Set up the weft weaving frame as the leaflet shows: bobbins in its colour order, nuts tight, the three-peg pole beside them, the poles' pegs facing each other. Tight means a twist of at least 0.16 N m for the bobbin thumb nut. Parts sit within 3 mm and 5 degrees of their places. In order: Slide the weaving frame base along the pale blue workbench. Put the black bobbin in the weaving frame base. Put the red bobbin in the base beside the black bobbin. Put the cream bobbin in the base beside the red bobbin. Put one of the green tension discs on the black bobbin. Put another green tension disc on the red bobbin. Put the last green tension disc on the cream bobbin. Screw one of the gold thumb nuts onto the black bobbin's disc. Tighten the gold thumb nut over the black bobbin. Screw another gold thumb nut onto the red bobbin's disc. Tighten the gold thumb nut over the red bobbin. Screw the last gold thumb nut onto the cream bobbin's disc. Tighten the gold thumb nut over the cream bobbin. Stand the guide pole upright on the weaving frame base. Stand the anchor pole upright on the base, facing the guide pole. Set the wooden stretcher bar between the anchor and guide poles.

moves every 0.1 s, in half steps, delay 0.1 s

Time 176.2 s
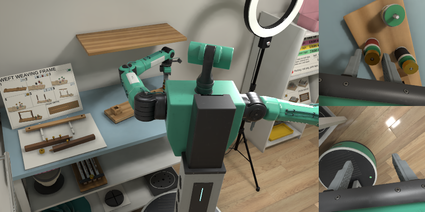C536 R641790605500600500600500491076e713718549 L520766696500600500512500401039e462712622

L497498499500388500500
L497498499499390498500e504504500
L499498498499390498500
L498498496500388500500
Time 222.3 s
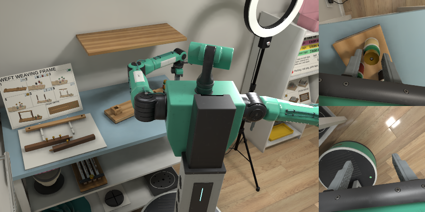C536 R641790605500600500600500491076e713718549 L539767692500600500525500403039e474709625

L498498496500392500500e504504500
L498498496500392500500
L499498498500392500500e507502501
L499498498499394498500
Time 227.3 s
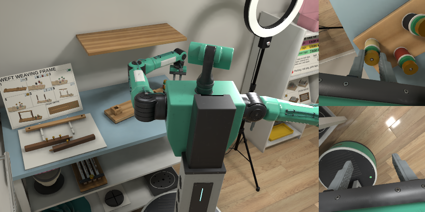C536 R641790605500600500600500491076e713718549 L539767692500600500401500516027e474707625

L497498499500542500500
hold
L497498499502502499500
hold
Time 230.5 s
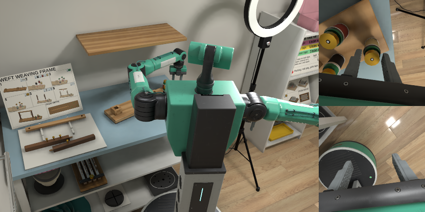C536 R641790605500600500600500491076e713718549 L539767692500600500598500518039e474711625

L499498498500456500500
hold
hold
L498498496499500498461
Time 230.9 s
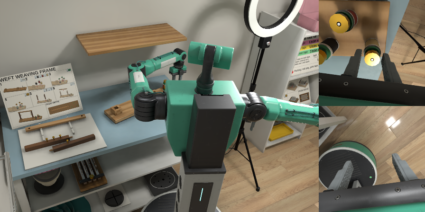C536 R641790605500600500600500491076e713718549 L539767692499600500586501551039e474711625

hold
hold
hold
hold
hold
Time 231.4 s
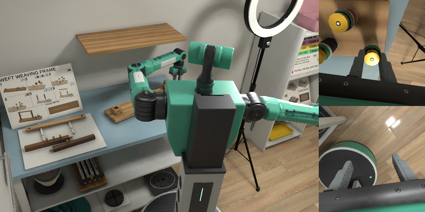C536 R641790605500600500600500491076e713718548 L539767692500600500586500552027e474711625

L496498497501528502500
L496498497503558501500
L496498497502584499500
L496498497500598500500e505494502
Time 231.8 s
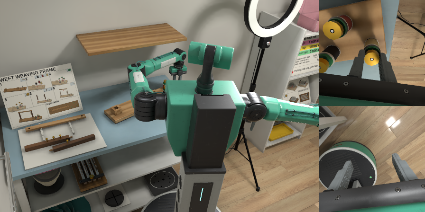C536 R641790605500600500600500491076e713718549 L539767692500600500596500526027e474711625

L496498497500606500500
L496498497500606500500
L496498497500606500500e505494502
L496498497500606500500
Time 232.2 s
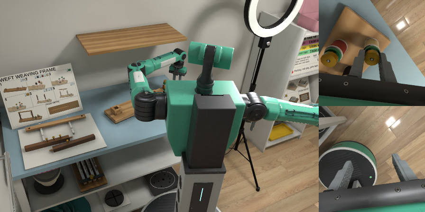C536 R641790605500600500600500491076e713718549 L539767692500600500588500452027e474710625

L496498497501606502500
L496498497503602501500e503496501
L496498497502590499500
L496498497500576500500
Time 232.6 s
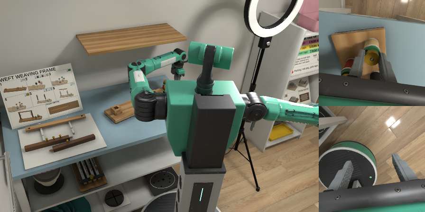C536 R641790605500600500600500491076e713718549 L539767692500600500531500405027e474709625

L496498497501564502500
L496498497503556501500
L496498497500552500500e505494502
L496498497500552500500
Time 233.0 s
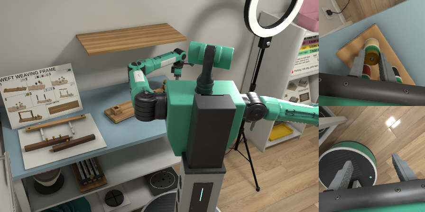C536 R641790605500600500600500491076e713718549 L539767692500600500486500401026e474709625

L496498497503552501500
L496498497500552500500
L496498497500552500500
L496498497502552499500
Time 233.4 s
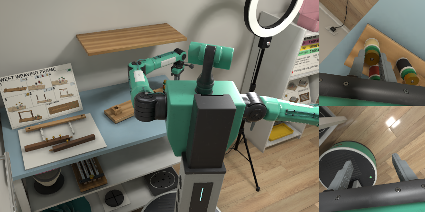C536 R641790605500600500600500491076e713718549 L539767692500600500454500411026e474708625

L496496497500552500500
L496496497500552500500e505492502
L496496497502552499500
L498498496500480500500
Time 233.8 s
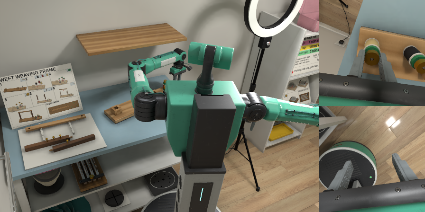C536 R641790605500600500600500491076e713718549 L539767692500600500421500438026e474708625

hold
hold
hold
hold
L496498497500514500500
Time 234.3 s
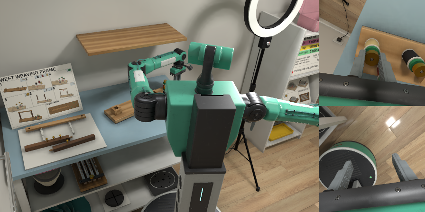C536 R641790605500600500600500491076e713718549 L539767692500600500430500428025e474708625

L496498497500528500500
L496498497500534500500
L496498497500534500500
L498498496500524500500
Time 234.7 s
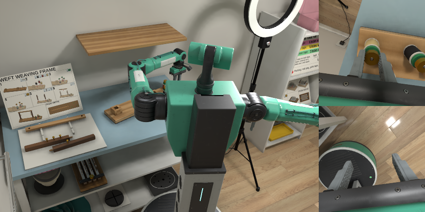C536 R641790605500600500600500491076e713718549 L539767692500600500421500439026e474708625

hold
hold
L498498496500500500500
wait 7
L498498496500500500514
hold
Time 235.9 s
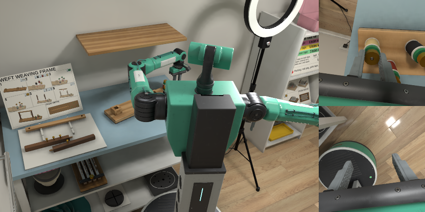C536 R641790605500600500600500491076e713718549 L539767692500600500416500446026e474708625

hold
L499498498
hold
hold
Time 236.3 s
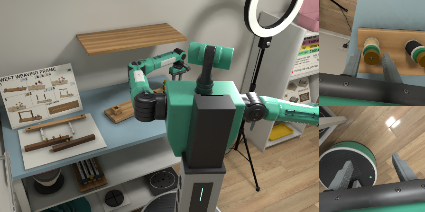C536 R641790605500600500600500491076e713718549 L539767692500600500416500446040e474708625

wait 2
L499496498
L498490496500502500500
L497482495
L493472490
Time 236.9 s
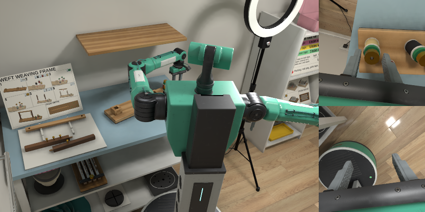C536 R641790605500600500600500491076e713718549 L539766692500600500415500447040e474708625

L484466481500498500500
L466466465501492502500
L449472449499488503503
L431486429497484504500
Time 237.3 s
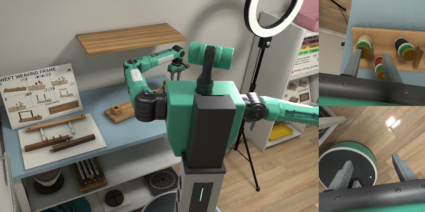C536 R641790605500600500600500491076e713718549 L535760687499600500417499444040e468706624

L419498414497480504500e398498462
L411506407497478504500
L409506406498476505500
L408508404498476505500
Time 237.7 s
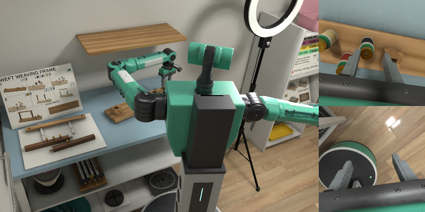C536 R640790605500600500600500491076e713718549 L518759670497600499426497433043e447705617

L410506403498478505500
L408508404496478506500
L409508406496476506500e416496427
L407508407497476504500
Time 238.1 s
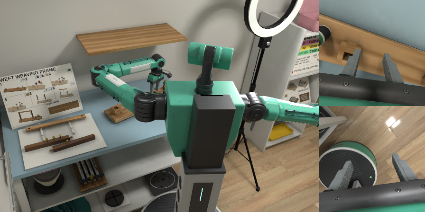C536 R640790605500600500600500491076e713718549 L499761651493600498439494421043e426706603

L405506408500476504500
L402506411500478504500
L401504414497478504500
L399502418499476503500
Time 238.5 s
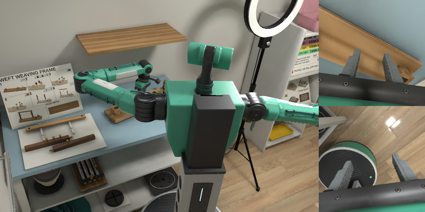C536 R640790604500600500600500491076e713718549 L481762634491600497451493413043e409706584

L396500421501476502500
L394500422501478502500
L395500424499478503500
L395500424502478504500
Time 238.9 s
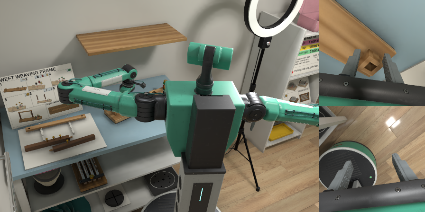C536 R640789604500600500600500491076e713718549 L456763616490599496468493405043e396704557

L398498425502478504500
L397498423502476504500
L397500423502476504500
L395502424500478504500
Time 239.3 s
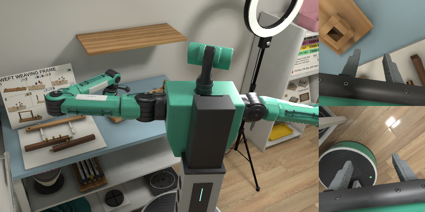C536 R640789604500600500600500491076e713718549 L434763600489599496485494401043e391701528

L395502424499478507500e515484387
L396502426499478512500e521490399
L393506425498478514500e525488413
L391508425495478518500e524486424
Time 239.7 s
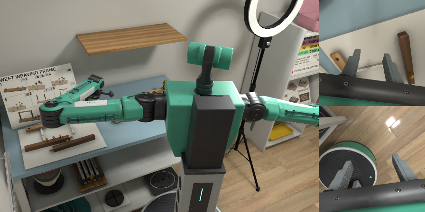C536 R640789604500600500600500491076e713719549 L412763585484599493502493400043e394697503

L391508425494478520500e524486433
L391508425495478522500e523488442
L391508424495478522500
L391508425498478523500
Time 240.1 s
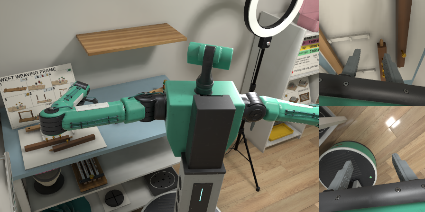C536 R640789605500600500600500491076e713719549 L388766570472595486519491402043e399694487

L391508425499478525500e521486461
L391508425499478525500e518490469
L395508428500480522500e517492470
L407504436499484521500e512494479
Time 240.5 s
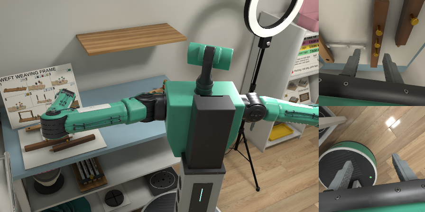C536 R640790604500600500600500491076e713719549 L365768554460589479535495407043e403691479

L424504448500486518500
L448504465501490515500
L470500479
L487498491502498504500
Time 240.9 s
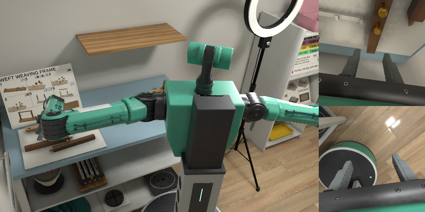C536 R640789604500600500600500491076e713719549 L351769545452584476544499410043e405690476

hold
hold
L502498499
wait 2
L504498498
L504498500
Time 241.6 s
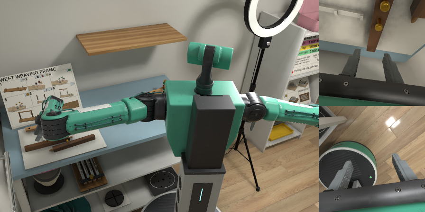C536 R640789604500600500600500491076e713719549 L349769544451584476544500410043e406690475

hold
hold
hold
L504506498
L504518498
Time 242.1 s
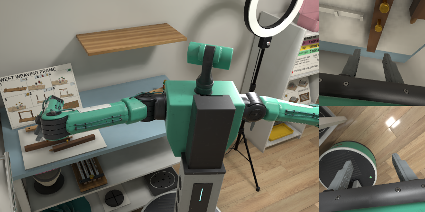C536 R640789605500600500600500491076e713719549 L350769544451584476544500410043e405690475

L502538499
L502552499e491512513
L504556498
L502548499
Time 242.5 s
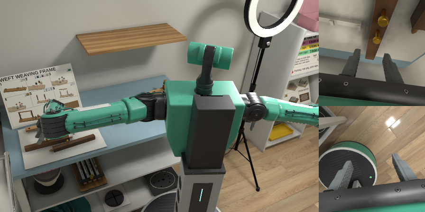C536 R640790604500600500600500491076e713719549 L350777544451584476544500410043e404691478

L501530497
L502516499
hold
hold
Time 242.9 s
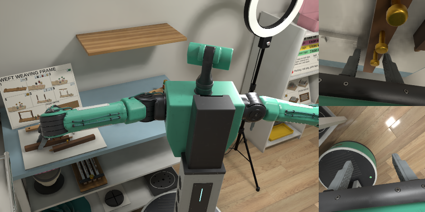C536 R640789605500600500600500491076e713719549 L350784544451584476544500410043e402692481

L501498497500500500460
L501498497500500500460
L501498497500500500462
hold
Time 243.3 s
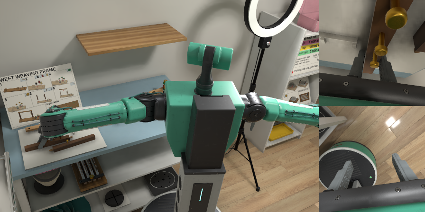C536 R640789605500600500600500491076e713719549 L350785544451584476544500410023e402692481

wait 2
L502490499
L503482501
L514470507504500498500
L528462518506500493500
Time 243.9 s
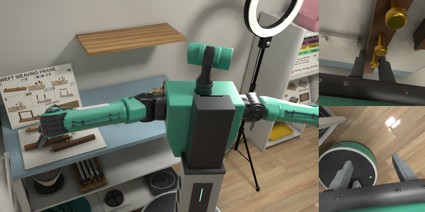C536 R640789605500600500600500491076e713719549 L351783544451584476544500410023e403691480

L549454534510498489500e508504485
L568452550515498484500e506512488
L586454563517496479500e501514493
L597456573519496475500e495514504
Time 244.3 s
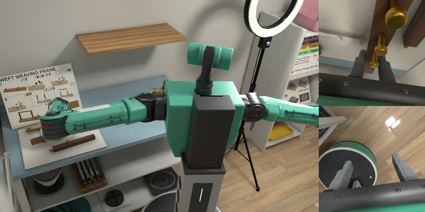C536 R640789605500600500600500491076e713719549 L360774551458589481545503411023e404692477

L603458577521498474500e494520510
L603458577520498473500e490520520
L605460576520496473500e486518522
L606460578520496473500e484520527
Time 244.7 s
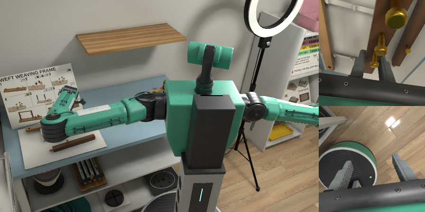C536 R640790605500600500600500491076e713719549 L381766567475597494548507413023e403695479

L607460580520496473500e480516538
L607466580519498471500e479518545
L607470580519498471500e479512548
L609472579522496472500e480510552
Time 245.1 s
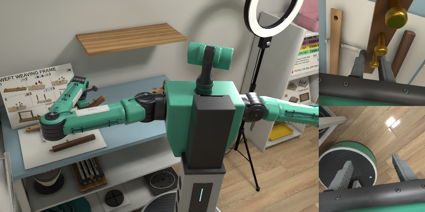C536 R640789605500600500600500491076e713719549 L403758583494600506552509415023e399699487

L609474581522496472500e480506556
L609474581519496471500e478506561
L610474583519496471500
L610474583521496470500
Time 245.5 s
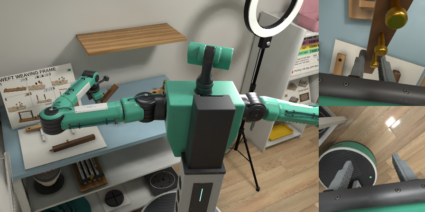C536 R640789604500600500600500491076e713719549 L426753600513597520556509418023e395700498

L609476581521498470500
L609478581520498468500
L609484581518498469500
L609488581518496469500
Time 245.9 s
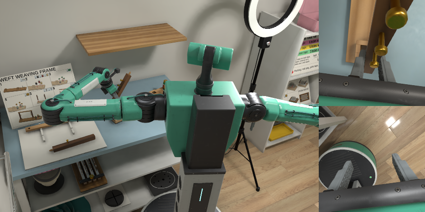C536 R640789605500600500600500491076e713719549 L449748617533588533560508420023e392700514

L609490581521496470500
L609492581521498470500
Re500500500 L608492582518498469500e506500601
L604492579518498469500e511498603
